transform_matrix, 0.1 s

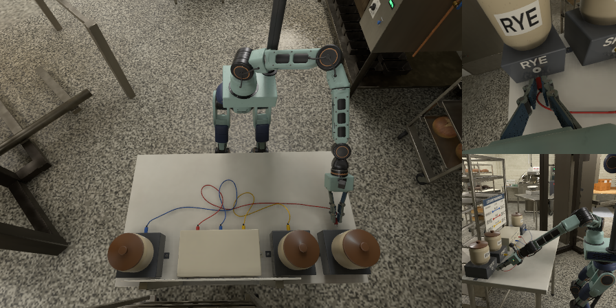R 664 365 55, 80 0 -60, 0 -100 0, 13. Base. Camera 883 -57 1092, -45 -1 -89, 1 100 -2
matrix: 0.601 -0.004 0.799 0.664 -0.002 -1.000 -0.003 0.365 0.799 0.001 -0.601 0.055; gripper: 0.013
base: 0.000 0.000 0.000

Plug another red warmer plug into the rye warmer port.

matrix: 0.602 -0.003 0.799 0.676 -0.001 -1.000 -0.003 0.365 0.799 0.001 -0.602 0.056; gripper: 0.000
